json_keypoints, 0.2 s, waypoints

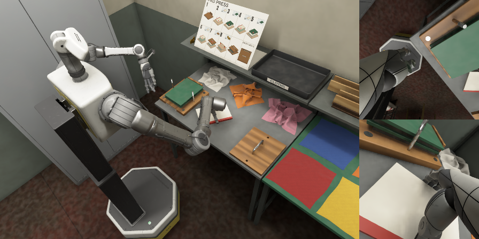R 646 -190 786, 0 -1 -100, 57 82 -1, 104, tips 6 -31 123, 25 130 123, 7 130 123, -11 130 121. L 502 145 996, -10 -95 -30, 23 -31 92, 21, tips 30 -105 101, 29 -155 105, 6 -128 133, -19 -157 105. Base. Camera -156 -923 2050, 38 53 -76, 70 -70 -14
{"right": {"points": [646.2, -189.2, 905.7, 610.6, -240.9, 786.2, 681.0, -139.2, 785.3], "thumb": [6.2, -31.2, 123.1], "index": [25.3, 129.7, 123.0], "middle": [6.8, 130.1, 123.3], "ring": [-11.1, 129.8, 120.7]}, "left": {"points": [514.0, 259.5, 1031.8, 507.0, 139.1, 1014.9, 497.7, 151.8, 977.5], "thumb": [30.4, -104.6, 101.1], "index": [28.9, -154.6, 105.1], "middle": [6.3, -128.2, 132.8], "ring": [-19.2, -156.7, 105.3]}, "base": [0.0, 0.0, 0.000]}

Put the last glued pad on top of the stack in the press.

{"right": {"points": [641.8, -198.4, 903.8, 598.7, -242.7, 783.8, 684.9, -154.0, 783.8], "thumb": [5.3, -19.2, 128.9], "index": [25.0, 125.4, 125.0], "middle": [6.7, 127.8, 124.4], "ring": [-11.3, 126.2, 122.4]}, "left": {"points": [514.3, 259.6, 1031.7, 507.4, 139.2, 1014.8, 498.0, 152.0, 977.2], "thumb": [30.7, -104.1, 101.1], "index": [29.3, -154.7, 104.4], "middle": [6.3, -128.3, 132.8], "ring": [-19.0, -156.0, 105.0]}, "base": [0.1, 0.0, 0.000]}
